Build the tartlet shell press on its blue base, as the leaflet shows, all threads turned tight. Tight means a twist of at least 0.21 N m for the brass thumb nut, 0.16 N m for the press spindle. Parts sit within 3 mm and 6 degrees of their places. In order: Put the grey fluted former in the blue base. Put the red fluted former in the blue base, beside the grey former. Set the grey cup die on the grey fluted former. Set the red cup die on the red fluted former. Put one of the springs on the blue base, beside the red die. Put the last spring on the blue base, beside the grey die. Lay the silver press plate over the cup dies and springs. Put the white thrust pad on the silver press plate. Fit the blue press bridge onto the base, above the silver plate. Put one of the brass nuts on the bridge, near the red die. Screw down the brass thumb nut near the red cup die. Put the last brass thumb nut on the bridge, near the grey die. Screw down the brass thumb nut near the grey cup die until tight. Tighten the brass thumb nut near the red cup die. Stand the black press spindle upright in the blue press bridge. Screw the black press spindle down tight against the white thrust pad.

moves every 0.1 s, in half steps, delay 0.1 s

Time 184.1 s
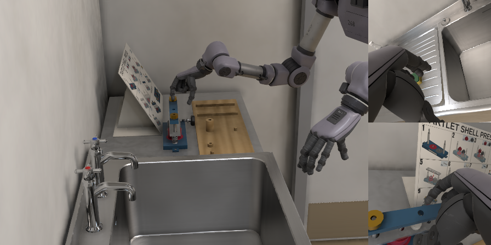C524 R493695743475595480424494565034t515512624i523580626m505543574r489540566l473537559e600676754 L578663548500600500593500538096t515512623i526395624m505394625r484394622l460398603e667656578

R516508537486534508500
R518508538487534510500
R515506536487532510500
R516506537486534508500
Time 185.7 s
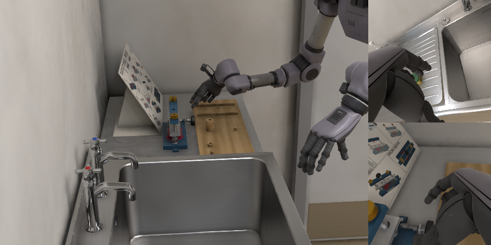C524 R504715771438577487502518598034t515513624i523580626m505543574r489540566l473537559e613677768 L578662548500600500593500538096t515512623i526395624m505394625r484394622l460398603e667656578

R500522500
hold
R500500500
hold
R500500500
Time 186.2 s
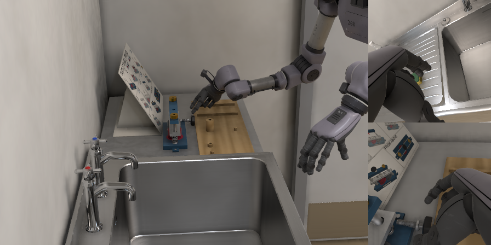C524 R504718771438578487502518598034t515513624i523580626m505543574r489540566l473537559e613677767 L578663548500600500593500538096t515512623i526395624m505394625r484394622l460398603e667656578

hold
R499506501499500501500
R500518500497500503500
R500532500497500503500
R499544499496500501500
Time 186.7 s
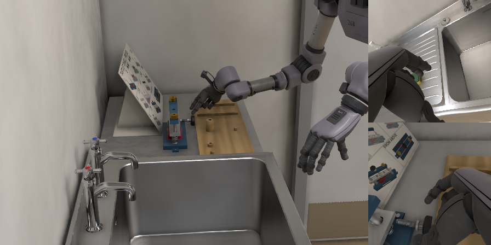C524 R503720771437577486502519598034t515513624i523580626m505543574r489540566l473537559e614678766 L578663548500600500593500538096t515512623i526395624m505394625r484394622l460398603e667656578

R499546499496500501500
R500536500
R503524500
hold
